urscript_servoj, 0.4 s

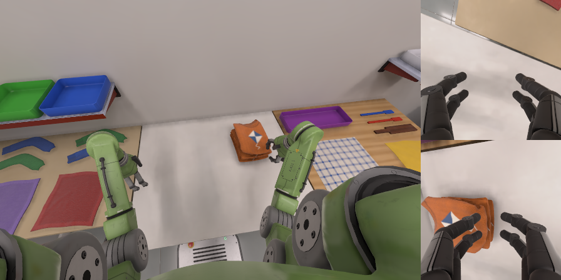R joints 32 -19 47 93 141 134 -81, 442 -369 950, 30 2 -95, -95 -6 -30, 35, tips 18 -25 147, 18 25 147, -18 25 147, -18 -25 146. L joints 14 -37 78 72 67 -153 -109, 404 265 960, 0 -5 -100, 94 34 -1, 86, tips 18 51 146, 18 -51 146, -18 -51 147, -18 50 147. Torso joints 771. Base. Head -8 55. Camera 103 -11 1607, 57 -8 -82, -14 -99 0
servoj([0.5547, -0.3369, 0.8151, 1.6270, 2.4574, 2.3398, -1.4079]) # right
rq_move(185) # right
set_thumb([0.018, -0.025, 0.147]) # right
set_index([0.018, 0.025, 0.147]) # right
set_middle([-0.018, 0.025, 0.147]) # right
set_ring([-0.018, -0.025, 0.146]) # right
servoj([0.2438, -0.6386, 1.3650, 1.2647, 1.1717, -2.6633, -1.8977]) # left
rq_move(80) # left
set_thumb([0.018, 0.051, 0.146]) # left
set_index([0.018, -0.051, 0.146]) # left
set_middle([-0.018, -0.051, 0.147]) # left
set_ring([-0.018, 0.050, 0.147]) # left
set_torso([0.771])
set_base([0.000, 0.000, 0.0000])
set_head([-0.1410, 0.9603])

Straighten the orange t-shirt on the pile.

servoj([0.5001, -0.3703, 0.8134, 1.6688, 2.4463, 2.3376, -1.3570]) # right
set_thumb([0.018, -0.026, 0.146]) # right
set_index([0.018, 0.026, 0.146]) # right
set_middle([-0.018, 0.026, 0.146]) # right
servoj([0.2435, -0.6406, 1.3659, 1.2664, 1.1718, -2.6634, -1.8972]) # left
set_thumb([0.019, 0.051, 0.147]) # left
set_ring([-0.018, 0.051, 0.147]) # left
set_base([-0.001, -0.020, 0.0000])
